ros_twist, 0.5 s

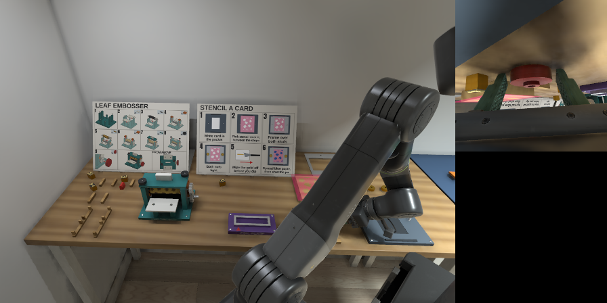R 118 -429 17, 71 16 -68, -22 98 0, 67. Base. Camera -102 252 693, 63 -54 -56, -65 -76 0

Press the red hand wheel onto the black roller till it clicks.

twist: {linear: {x: -0.013, y: -0.004, z: 0.029}, angular: {x: -0.01, y: 0.05, z: 0.02}}
gripper: {position: 0.044}
cmd_vel: {linear: {x: 0.000, y: 0.000}, angular: {z: 0.000}}
